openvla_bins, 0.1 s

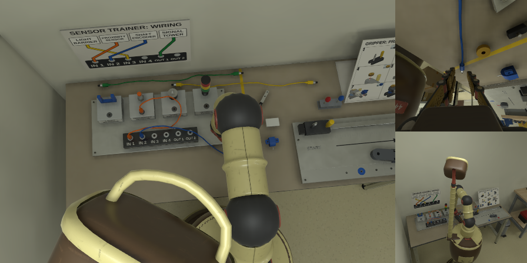R 214 137 1451, 47 57 67, 50 -80 34, 32. Camera 1485, 0 -26 -96

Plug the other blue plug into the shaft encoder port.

128 128 131 128 128 128 61
